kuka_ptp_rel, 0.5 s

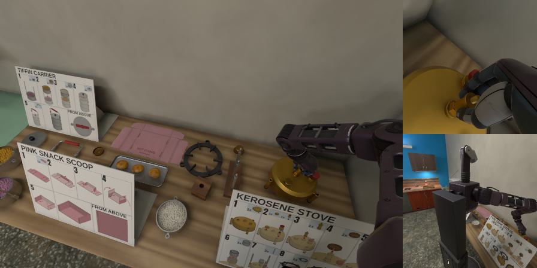R joints 76 50 -122 80 67 -79 156, 426 -400 126, 1 0 -100, -40 -92 0, 11, tips 12 27 104, 21 50 105, 5 51 105, -9 36 47, -18 35 43. Torso joints 862. Base. Camera 128 -9 756, 62 -5 -78, -8 -100 0

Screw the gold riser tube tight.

PTP_REL {A1 3.29, A2 2.33, A3 -6.25, A4 7.76, A5 -9.65, A6 5.77, A7 -5.24}
GRIP(24.9)
SET_thumb({thumb_x -0.7, thumb_y -14.2, thumb_z 2.6})
SET_index({index_x 0.9, index_y 12.4, index_z 1.6})
SET_middle({middle_x 0.0, middle_y 9.8, middle_z 1.5})
SET_ring({ring_x 0.1, ring_y -1.9, ring_z 3.3})
SET_little({little_x -0.5, little_y -1.1, little_z 1.9})
SET_torso({t1 0.9})
